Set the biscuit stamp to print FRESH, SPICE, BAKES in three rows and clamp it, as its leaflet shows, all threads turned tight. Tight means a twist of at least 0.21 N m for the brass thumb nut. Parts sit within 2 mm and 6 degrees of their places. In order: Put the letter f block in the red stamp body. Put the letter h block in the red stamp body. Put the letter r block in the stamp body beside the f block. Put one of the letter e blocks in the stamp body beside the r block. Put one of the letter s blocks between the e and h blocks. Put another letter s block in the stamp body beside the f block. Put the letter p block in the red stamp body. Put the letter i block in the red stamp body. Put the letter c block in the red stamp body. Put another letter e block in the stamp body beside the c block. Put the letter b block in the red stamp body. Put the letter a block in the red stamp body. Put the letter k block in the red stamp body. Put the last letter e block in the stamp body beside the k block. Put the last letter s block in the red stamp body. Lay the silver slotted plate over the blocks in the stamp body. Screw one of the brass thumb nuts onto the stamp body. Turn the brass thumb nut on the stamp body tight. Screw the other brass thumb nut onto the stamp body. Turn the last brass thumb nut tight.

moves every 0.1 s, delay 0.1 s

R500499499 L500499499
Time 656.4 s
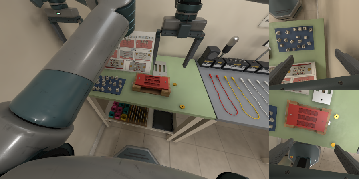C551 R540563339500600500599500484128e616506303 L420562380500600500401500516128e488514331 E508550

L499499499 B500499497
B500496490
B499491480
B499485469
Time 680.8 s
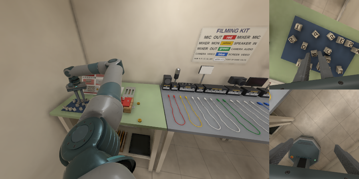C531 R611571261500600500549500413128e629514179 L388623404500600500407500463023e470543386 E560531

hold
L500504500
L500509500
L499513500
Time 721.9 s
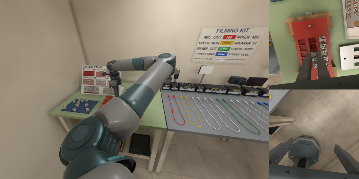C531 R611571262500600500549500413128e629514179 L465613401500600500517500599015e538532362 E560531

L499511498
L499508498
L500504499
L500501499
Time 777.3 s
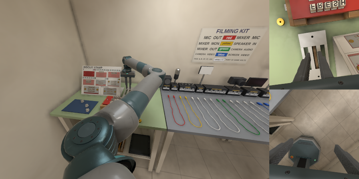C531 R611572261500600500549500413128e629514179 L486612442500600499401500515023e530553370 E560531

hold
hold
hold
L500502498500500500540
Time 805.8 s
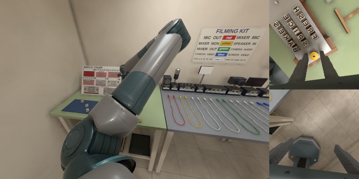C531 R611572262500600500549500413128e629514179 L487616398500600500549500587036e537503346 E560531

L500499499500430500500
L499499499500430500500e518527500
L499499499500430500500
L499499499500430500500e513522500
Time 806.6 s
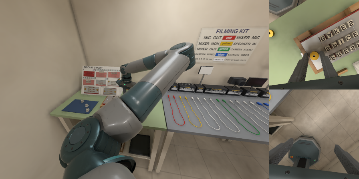C531 R610572262500600500549500413128e629514179 L487616398499600500405499532036e549523347 E560531

L499499499500471499500e503508501
hold
hold
hold
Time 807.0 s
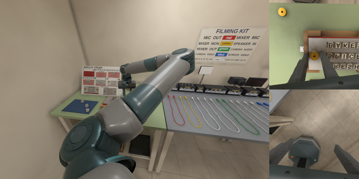C531 R610572262500600500549500413128e629514179 L486616398500600500400500499036e549525347 E560531

L500499499500500500500
hold
hold
L499499498500503500482
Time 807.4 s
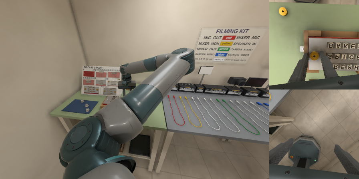C531 R610572262500600500549500413128e629514179 L487617398500600500400500499036e549524347 E560531

L499499498500507500500
L500499499500517500500
L500499499500528500500e498492498
L500499499500544500500
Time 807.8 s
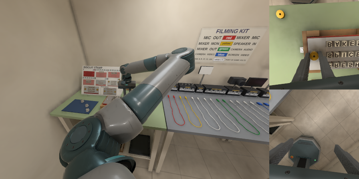C531 R610572262500600500549500413128e629514179 L486617398500600500401500511026e549524347 E560531

L500499499500558500500
L500499499500567500500e490480499
L500499499500570500500
L500499499500571500500
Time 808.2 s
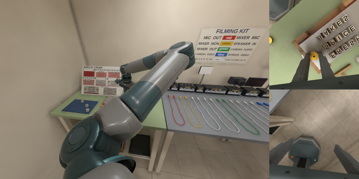C531 R610572262500600500549500413128e629514179 L487617398500600500436500577026e546516347 E560531

L499499499500571499500e487477499
L499499499500571499500
L499499499500571499500e481473500
L499499499500571500500
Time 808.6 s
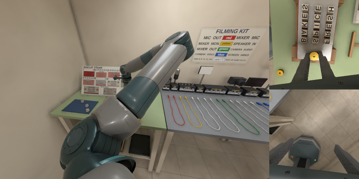C531 R610572262500600500549500413128e629514180 L486617398500600500515500599026e540508347 E560531

L500499499500571500500e476472500
L500499499500571500500
L500499499500571499500
L499499499500571499500
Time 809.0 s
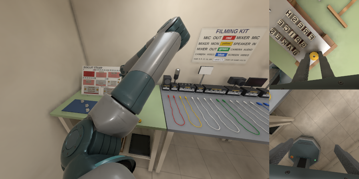C531 R611572262500600500549500413128e629514180 L487617398500600500577500563026e534501347 E560531

L499499499500570500500e466473502
L499499499500570500500
L500499499500571500500
L500499499499571499500
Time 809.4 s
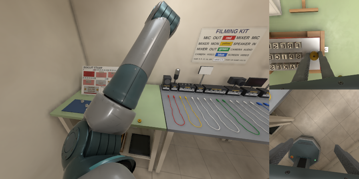C531 R611572262500600500549500413128e629514180 L486617398500600500599500485026e523491347 E560531

L500499499499571499500
L500499499499571499500
L500499499500571499500
L500499499500570499500
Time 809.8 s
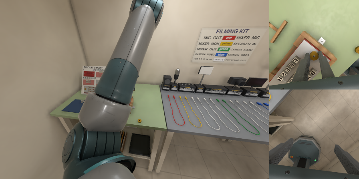C531 R611572262500600500549500413128e629514179 L486617398499600500545500411026e505482348 E560531

L500499499500570499500
L500499499499570499500
L500499499499571499500
L500499499499571499500
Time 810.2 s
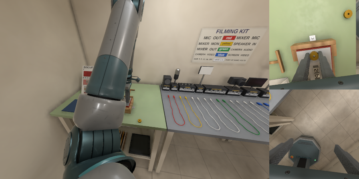C531 R611572262500600500549500413128e629514179 L487617398499600500474500403026e494479349 E560531

L500499499499571499500
L500499499500570499500
L500499499500568500500
L500499499500559500500e471503504
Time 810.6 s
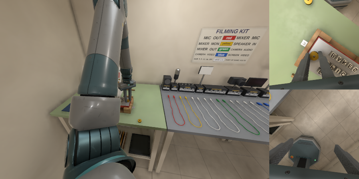C531 R611572262500600500549500413128e629514179 L487617398499600500406499465026e476478351 E560531

L500499499500547499500
L500499499500529499500
hold
L500499499500504500500
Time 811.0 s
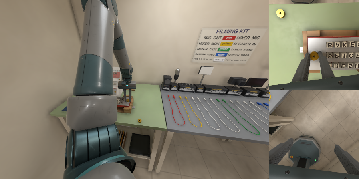C531 R611572262500600500549500413128e630514179 L487617398499600500400499506026e470479352 E560531

hold
hold
L500499499500497500510
L500499499500493500500
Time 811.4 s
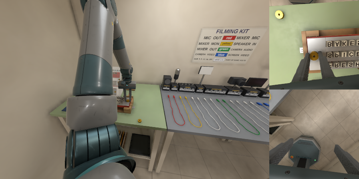C531 R611572262500600500549500413128e630514179 L487617398499600500400499508029e470479352 E560531

L500499498500483500500
L500498498500472500500
L499498498500456500500
L499498498500442500500e535499497
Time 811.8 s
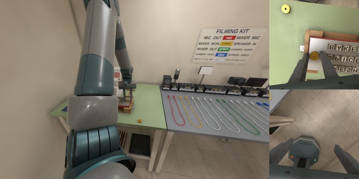C531 R611572262500600500549500413128e629514179 L487617398499600500401499485036e472479352 E560531

L499499499501433500500
L500499499501430500500
L500499499500430500500
L500499499500429500500
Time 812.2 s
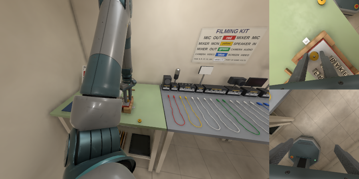C531 R611572262500600500549500413128e629514179 L487617398499600500440500420036e484478350 E560531

L499499499500429500500e543508498
L499499499501429500500
L500498499501430500500
L500498499501430500500
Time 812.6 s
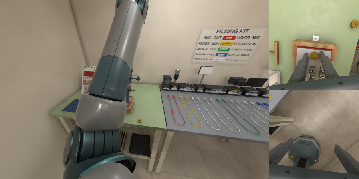C531 R611572262500600500549500413128e629514179 L487617398500600500530500405036e501481349 E560531

L500499499500430500500
L500499499500430500500
L500499499500429500500
L500499499501429500500
